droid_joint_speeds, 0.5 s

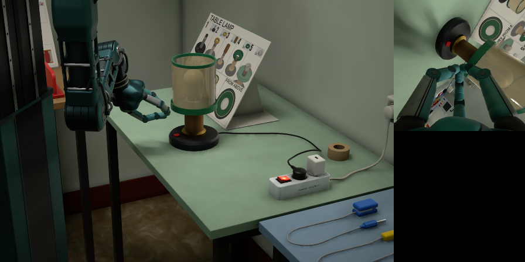R joints -104 -2 113 -14 -103 60, 126 372 915, 63 54 -56, 43 36 83, 0, tips 0 -7 152, 7 4 153, -7 4 152. Torso joints 749. Base. Camera 777 -1230 1605, -30 87 -40, 95 32 0

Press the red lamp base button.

[-0.03, 0.00, -0.31, -0.01, 0.30, 0.03, 1.00, 0.000, 0.000, 0.000, 0.000, 0.000, 0.000, 0.000, 0.000, 0.000, 0.000, 0.000, 0.000, 0.000]
